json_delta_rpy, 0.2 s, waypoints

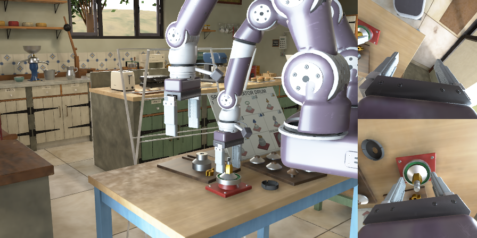R 397 -134 920, 0 0 -100, 27 96 0, 68. L 381 164 1111, 0 0 -100, 0 100 0, 94. Base. Camera -114 940 1315, 54 -82 -20, -84 -55 -1

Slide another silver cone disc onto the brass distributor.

{"right": {"position": {"x": -3.0, "y": -3.5, "z": 43.2}, "grip": 0.83}, "left": {"position": {"x": -0.6, "y": -0.1, "z": 0.2}, "rotation": {"roll": 0.1, "pitch": 0.0, "yaw": 0.0}}}
